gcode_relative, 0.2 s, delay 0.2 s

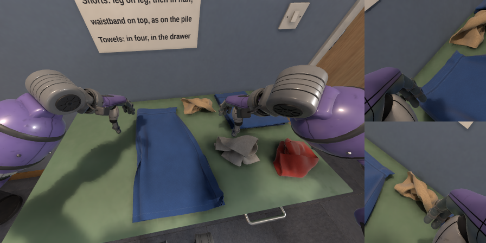R 433 -212 923, 1 0 -100, 100 5 1, 80, tips 15 -1 124, 21 94 125, 4 94 125, -13 95 121. L 517 155 903, 1 0 -100, -93 37 0, 80, tips 15 1 124, 21 -94 125, 4 -94 125, -12 -94 121. Base. Head -9 49. Camera 182 -12 1245, 65 -10 -75, -15 -99 0

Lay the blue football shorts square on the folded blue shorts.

T1 G91 G1 X1.3 Y30.7 Z-12.9 A0.4 B-0.2 C0.7 S79.9
T2 G91 G1 X-18.2 Y-10.9 Z-11.0 A0.0 B0.4 C3.6 S79.9
